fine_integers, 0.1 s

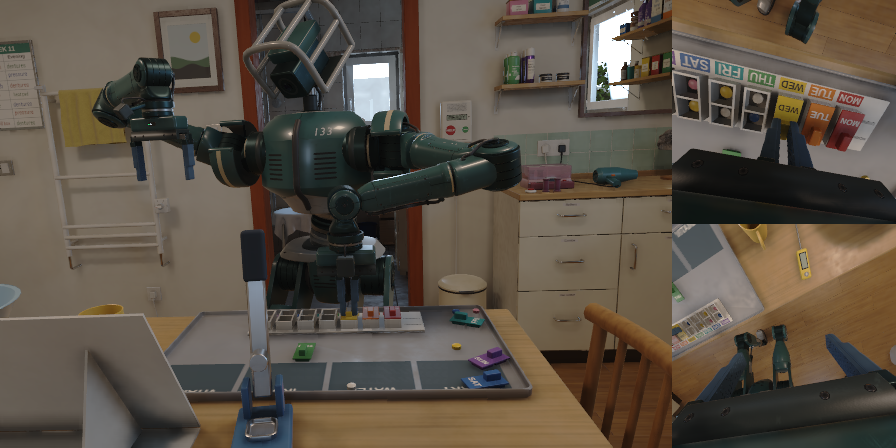R 350 -224 1112, 0 0 -100, 0 -100 0, 110. L 378 179 845, 0 0 -100, -22 97 0, 11. Base. Camera 1239 435 1191, -94 -30 -19, -29 95 -5
35036,-22419,111191,-31406,-5,-33,11000,37769,17942,84535,-3533,31189,23,1083,0,0,0

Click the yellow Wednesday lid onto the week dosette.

35142,-22372,111138,-31414,-4,-7,11000,37795,18051,84085,-3531,31202,29,0,-14,9,0
